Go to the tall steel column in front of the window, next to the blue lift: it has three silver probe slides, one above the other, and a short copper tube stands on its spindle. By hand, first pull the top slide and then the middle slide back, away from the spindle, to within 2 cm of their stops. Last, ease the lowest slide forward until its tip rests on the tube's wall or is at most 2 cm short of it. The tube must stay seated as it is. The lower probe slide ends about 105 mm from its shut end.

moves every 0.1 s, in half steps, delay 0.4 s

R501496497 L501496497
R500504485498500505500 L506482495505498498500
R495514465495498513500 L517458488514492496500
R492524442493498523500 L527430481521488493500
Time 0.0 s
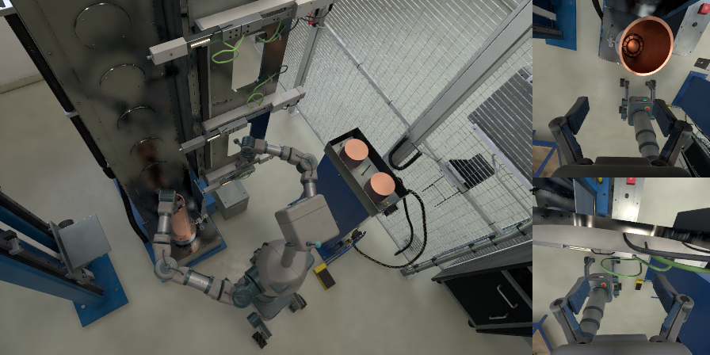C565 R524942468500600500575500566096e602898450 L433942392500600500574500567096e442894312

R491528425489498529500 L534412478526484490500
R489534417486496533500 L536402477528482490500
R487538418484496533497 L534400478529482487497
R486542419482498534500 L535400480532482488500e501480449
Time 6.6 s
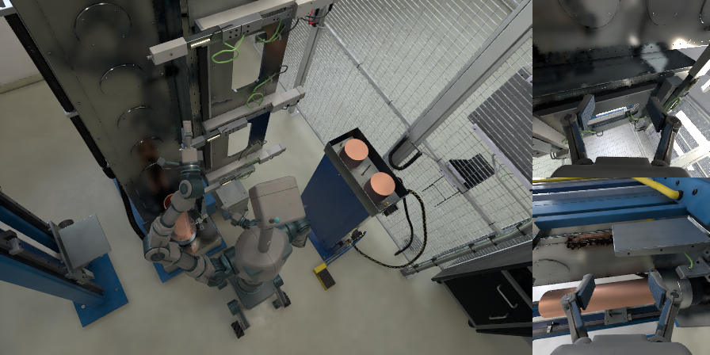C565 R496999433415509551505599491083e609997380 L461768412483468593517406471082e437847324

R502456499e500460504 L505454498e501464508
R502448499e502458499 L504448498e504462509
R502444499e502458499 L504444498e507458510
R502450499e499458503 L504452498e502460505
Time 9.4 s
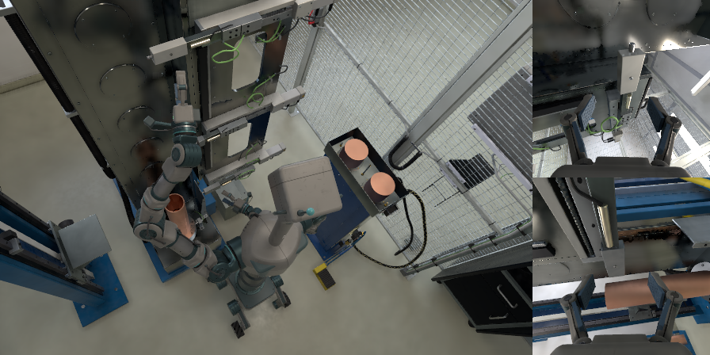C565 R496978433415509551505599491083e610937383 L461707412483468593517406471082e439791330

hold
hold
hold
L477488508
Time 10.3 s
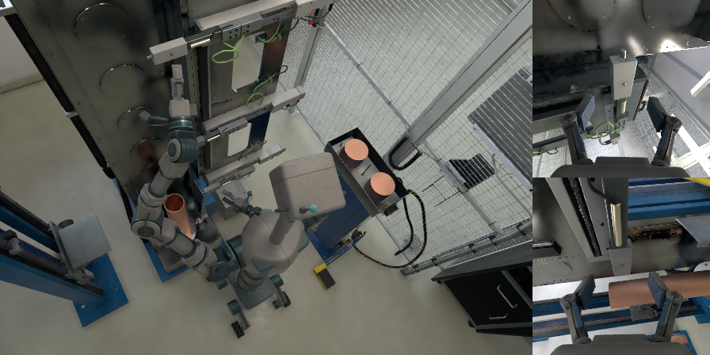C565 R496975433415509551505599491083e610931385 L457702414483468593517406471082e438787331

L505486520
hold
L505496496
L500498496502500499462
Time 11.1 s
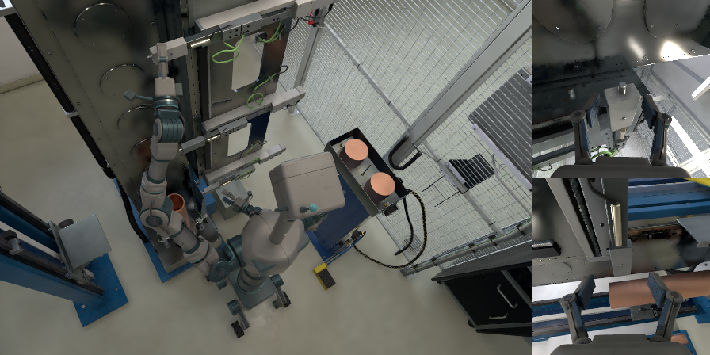C565 R496976433415509551505599491083e610931384 L448697425483468593517406471067e445785339

hold
hold
hold
L518496507
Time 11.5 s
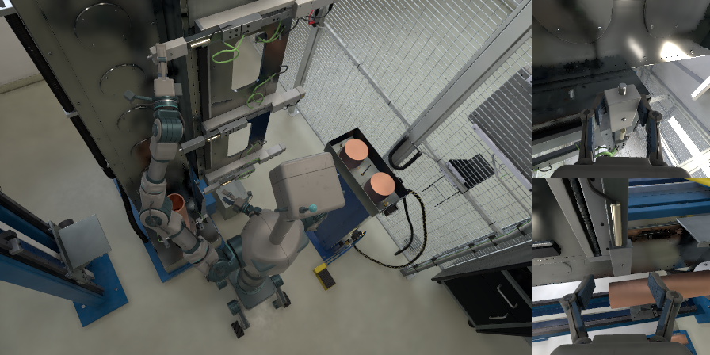C565 R496976433415509551505599491083e610931384 L448697425483468593517406470049e444785339

L536496517
L553496527
L568496535
L580498541
L588498546
L595498550
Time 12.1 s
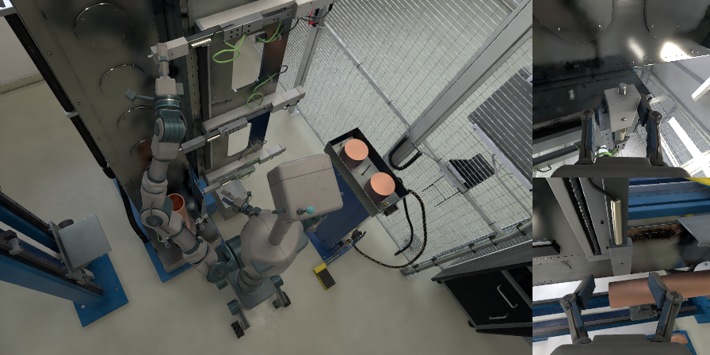C565 R495975432415510551506599491083e610931384 L449697425482468593517406471049e446784340

L595498550
L590498545
R511498506 L582498540
L572498534
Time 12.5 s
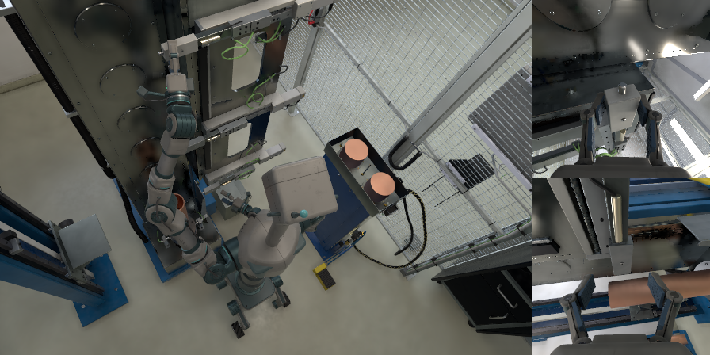C565 R495975432415510551506599491083e610931385 L456697430481468593517406471049e452781344

L562498527
L548498520
hold
hold
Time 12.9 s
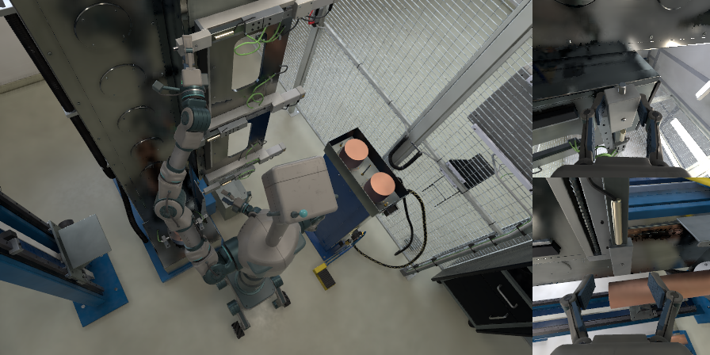C565 R496975433415510551506599491083e611931385 L465697435480469593517406472049e459780348

hold
L518498501
L505496498500500500500
hold
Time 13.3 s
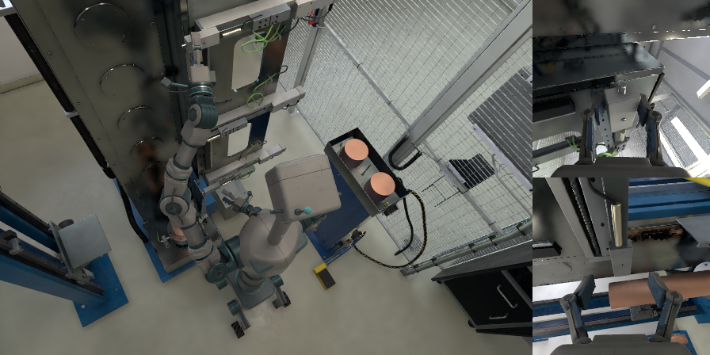C565 R496975433415509551505599491083e611931385 L470697438481469593517406471049e462779349

hold
hold
L503496497
hold
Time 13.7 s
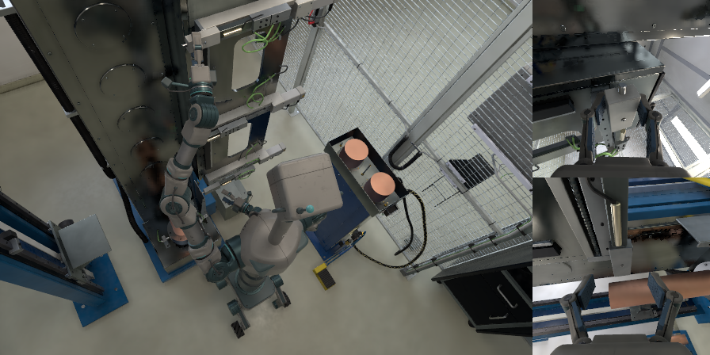C565 R496976433415509551505599491083e610931385 L470697439482469593517406471049e461779348

hold
hold
L503498497500500500518
hold
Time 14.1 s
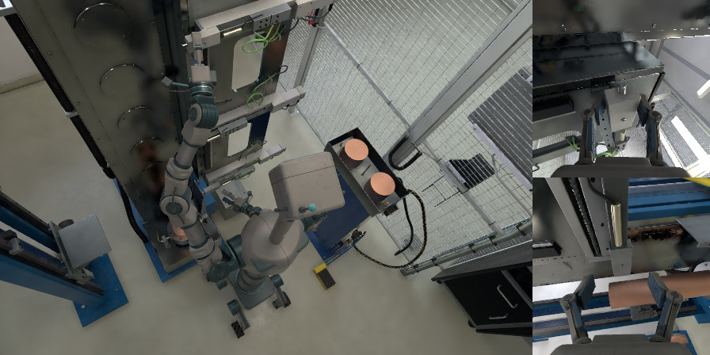C565 R496976433415509551505599491083e610931384 L470697439482469593517406472049e460780348

hold
hold
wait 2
L501498493500500500504
L510504478503502501500
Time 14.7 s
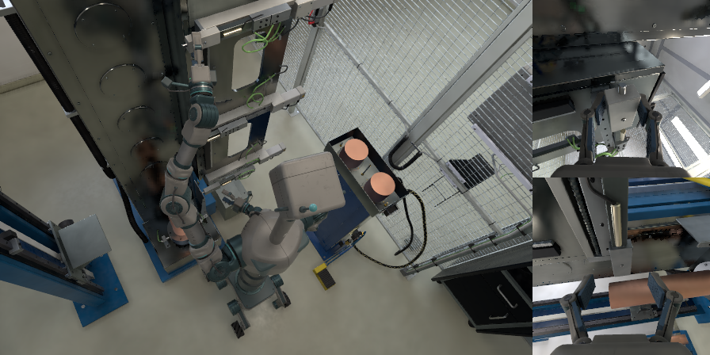C565 R496976433415509551505599491083e610931384 L470697439482469593517406472052e460780348

L520512456503504503506
L520522432
L515534417498502501504
L507554422493506503500
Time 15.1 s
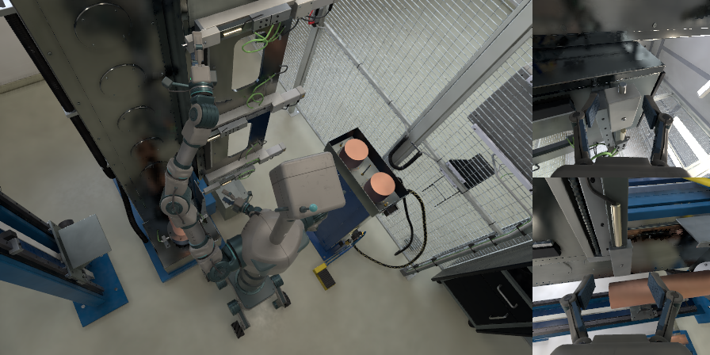C565 R496976433415509551505599491083e610931384 L470697438482469593517405472071e459780348

L499576439487512506500
L491592465484516507500
L487602482481520506500
L486606489479520507500
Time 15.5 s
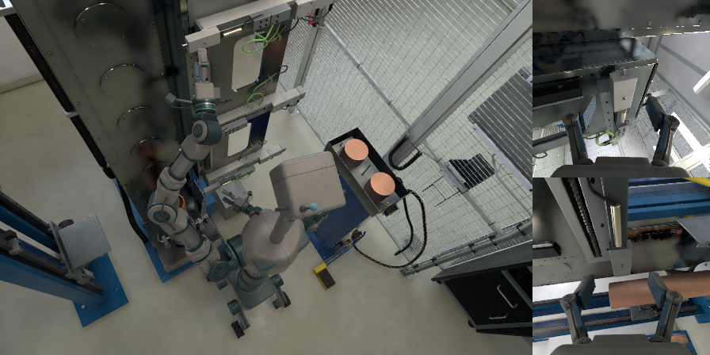C565 R497976433415509551505599491083e610931385 L474703426484467593517406470081e448783340

L489606490479520507500
L491606489481518506500
L491604489485516505500
L489606490484516503500e459562461
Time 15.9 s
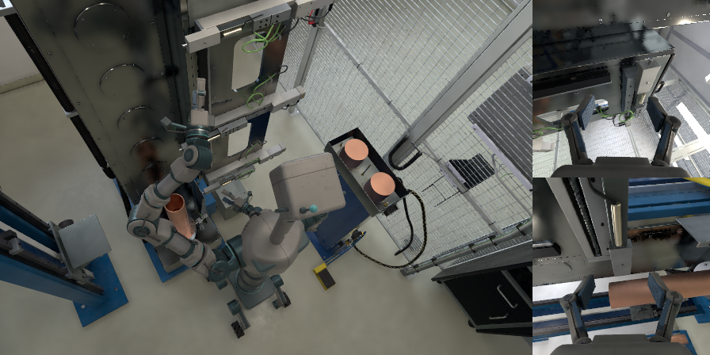C565 R496975433415509551505599491083e610931385 L473723417496477597519404478081e432793332

L488606492483514501500
L488604492485514500500
L490604493488512499500
L490604493490510498500
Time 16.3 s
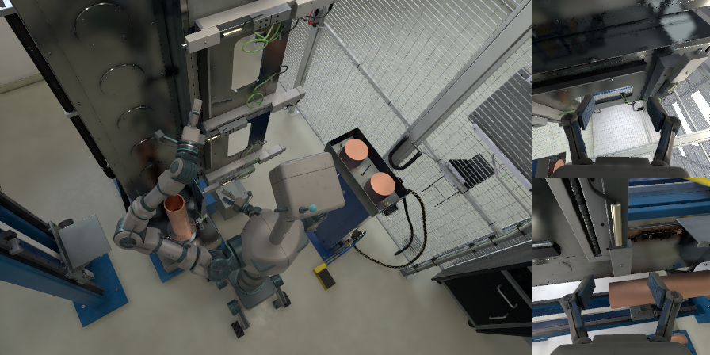C565 R496975433415509551505599491083e610931385 L470747415509489599521403487081e420807325

L490604493489510496500e480560450
L491604495491510495500e485556447
L489604496493508494500e491554449
L490602498494508492500
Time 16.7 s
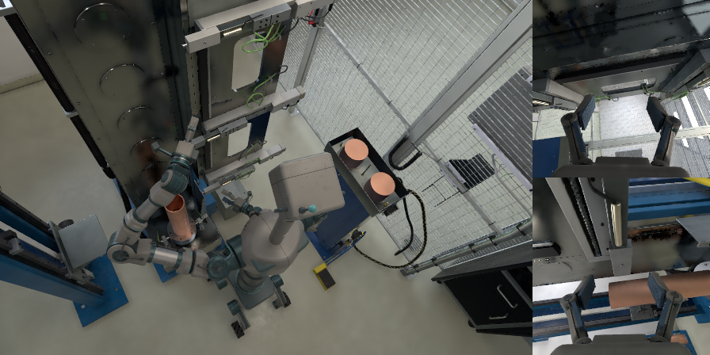C565 R496975433415510551506599491083e610932384 L466771413519498598520402495081e413822316

L490602498496506491500
L488604499498504490500
L488602499499504487500
L491594500499504487500
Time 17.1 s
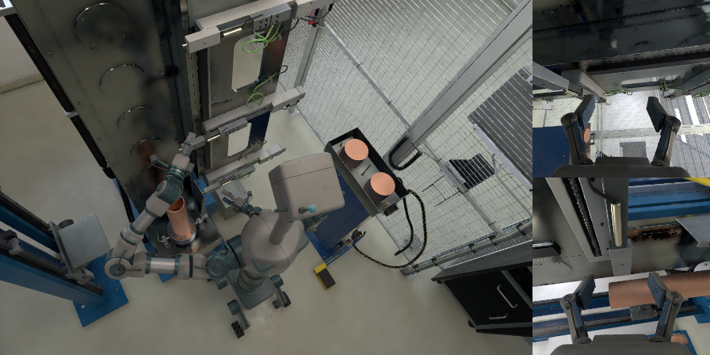C565 R496975433415509551505599491083e610931385 L463795412525503597516401499081e410834305

L493588499500504489500
L496568500500502491500
L497546499499502494500
L502524499
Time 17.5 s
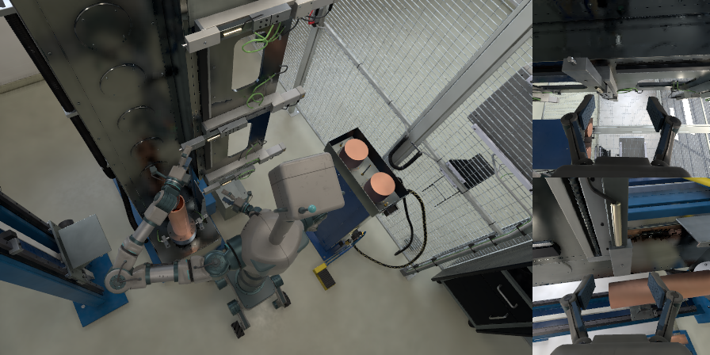C565 R496975433415510551506599491083e610931385 L459818412529502596507400500081e410845294

hold
hold
hold
L504498500
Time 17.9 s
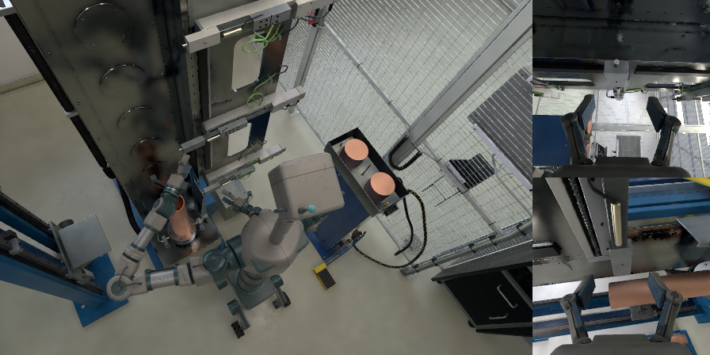C565 R496975433415509551505599491083e610931385 L457835411531500595500400500081e411851288

hold
L508498512
L514498536e490508546
L518498555500500500493
L520498564
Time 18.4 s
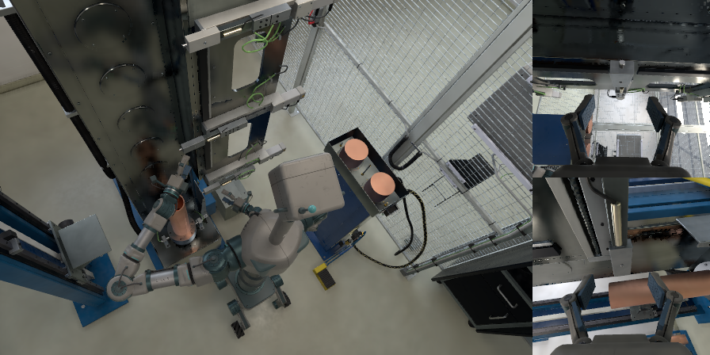C565 R496975433415509551505599491083e610931385 L457836412531500595500400500081e411852288

L520498559500498500486
L519496546
L516494530
L509496511
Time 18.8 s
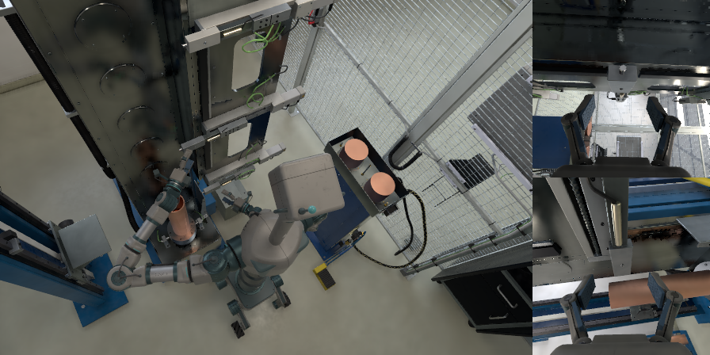C565 R496976433415509551505599491083e610931385 L460836421532500595500400500077e409854297

hold
hold
L504496498500500500462
hold
